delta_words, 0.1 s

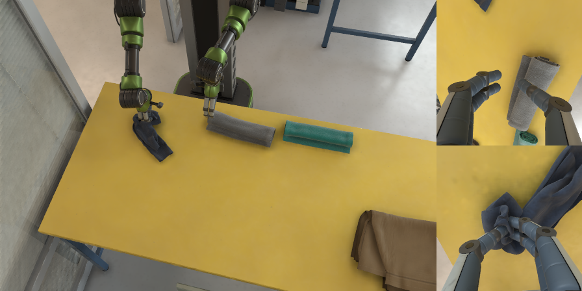R -344 1483 942, -1 100 -2, -24 -2 -97, 0, tips 0 -8 146, 12 5 147, -12 6 147. L -73 1386 899, -9 93 -36, 22 37 90, 26, tips 0 22 146, 12 -20 147, -12 -21 147. Base. Camera 2328, -3 88 47, 100 3 0

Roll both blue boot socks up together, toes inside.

R right 0 tipaway 0 open 1t500507495i500497497m500496497 L close 1t500500500i500500500m500500500 B500500500
